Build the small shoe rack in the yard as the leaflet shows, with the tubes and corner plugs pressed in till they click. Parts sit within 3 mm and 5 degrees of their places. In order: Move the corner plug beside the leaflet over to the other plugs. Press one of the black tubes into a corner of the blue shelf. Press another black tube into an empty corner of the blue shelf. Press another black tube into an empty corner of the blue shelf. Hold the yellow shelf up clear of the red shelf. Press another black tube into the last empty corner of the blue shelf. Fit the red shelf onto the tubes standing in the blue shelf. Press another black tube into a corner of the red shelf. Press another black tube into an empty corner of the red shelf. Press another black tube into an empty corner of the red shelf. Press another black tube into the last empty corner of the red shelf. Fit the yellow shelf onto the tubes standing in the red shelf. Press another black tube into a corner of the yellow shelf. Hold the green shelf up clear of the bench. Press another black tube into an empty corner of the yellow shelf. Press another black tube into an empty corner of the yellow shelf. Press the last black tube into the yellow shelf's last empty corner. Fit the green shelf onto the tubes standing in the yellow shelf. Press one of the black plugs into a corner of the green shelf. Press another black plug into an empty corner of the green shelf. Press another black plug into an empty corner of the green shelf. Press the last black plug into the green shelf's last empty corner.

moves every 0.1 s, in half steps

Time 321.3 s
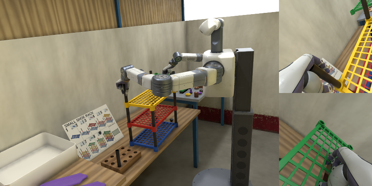C517 R553622740500600500418500557032t515514624i515577625m506545562r490543556l478542551e656585736 L466606605494599514544516411031t515478625i523431626m506432625r490460563l479461557e523572507

L500416503486500494500t501502500r500500503e488450531
L499396501483500494500e486434541
L499388499482500492500t500499500r500500502l500500501e489432544
L498400486485500493500e495444532
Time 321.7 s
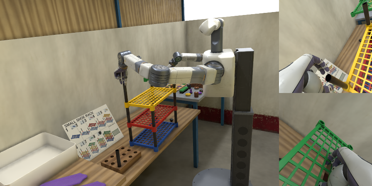C517 R553622740500600500418500557032t515514624i515577625m506545562r490543556l478542551e656585736 L466589605497600505544506410035t515478625i524428626m506428625r490460565l479461559e521561514

L493428455499500499500e512474486
L486458419514500506500
L483492392521494510500
L482520388520488509500
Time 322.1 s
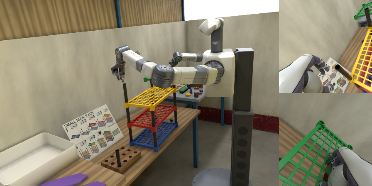C517 R553622740500600500418500557032t515514624i515577625m506545562r490543556l478542551e656585736 L463580589494599511546513412035t515478625i524428626m506428625r491460566l479461559e525560506

L483552401511476503500
L485578418503466497500
L486592430497460494500e539522449
L486598430497458494500
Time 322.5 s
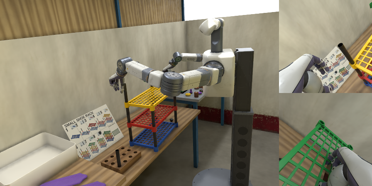C517 R553622740500600500418500557032t515514624i515577625m506545562r490543556l478542551e656585736 L460594574493599512564514425035t515478625i524428626m506428625r491460566l479461559e533567492

L486598428497458494500
L488600426497456494500
L486600428496456496500
L486598428496458496500
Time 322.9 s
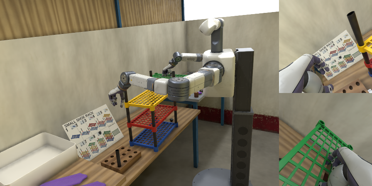C517 R553622740500600500418500557032t515514624i515577625m506545562r490543556l478542551e656585736 L458614559493599508584510446035t515478625i524428626m506428625r491460566l479461559e540572485

L486598428497458494500
L486598428497458494500
L488600429497458494500e509512492
L485598429496458496500
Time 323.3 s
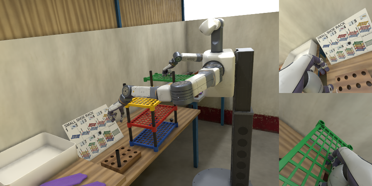C517 R553622740500600500418500557032t515514624i515577625m506545562r490543556l478542551e656585736 L455633545495600505596506471035t515478625i524428626m506428625r491460566l479461559e543576482

L485596429496458496500
L486598430496458496500
L489602439497458494500
L490604449497458494500
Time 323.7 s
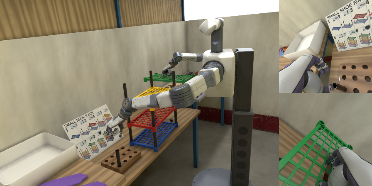C517 R553622740500600500418500557032t515514624i515577625m506545562r490543556l478542551e656585736 L453652532498600502600502499035t515478625i524428626m506428625r491460566l479461559e543579483

L494602467499462496500
L495592483497468497500
L499576493497480497500
L500560497499490499500e480518522
